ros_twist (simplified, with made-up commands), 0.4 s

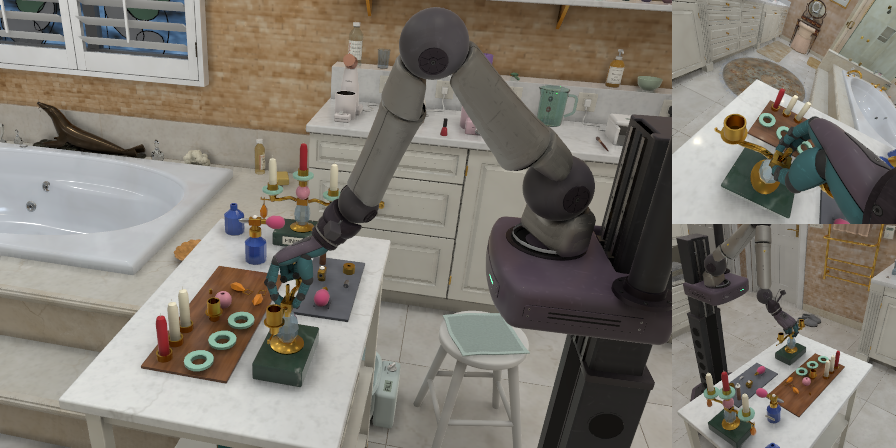R 523 44 967, 3 25 -97, 100 -4 2, 17, tips 16 31 124, 23 63 125, 6 63 125, -10 43 56, -22 42 51. Base. Camera 311 981 1602, 12 -89 -44, -99 -15 4

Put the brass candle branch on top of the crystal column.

twist: {linear: {x: -0.001, y: 0.001, z: -0.029}, angular: {x: 0.00, y: 0.00, z: 0.04}}
gripper: {position: 0.002}
thumb: {thumb_x: 0.000, thumb_y: 0.000, thumb_z: 0.000}
index: {index_x: 0.000, index_y: 0.000, index_z: 0.000}
middle: {middle_x: 0.000, middle_y: 0.000, middle_z: 0.000}
ring: {ring_x: 0.000, ring_y: 0.000, ring_z: 0.000}
little: {little_x: 0.000, little_y: 0.000, little_z: 0.000}
cmd_vel: {linear: {x: 0.000, y: 0.000}, angular: {z: 0.000}}
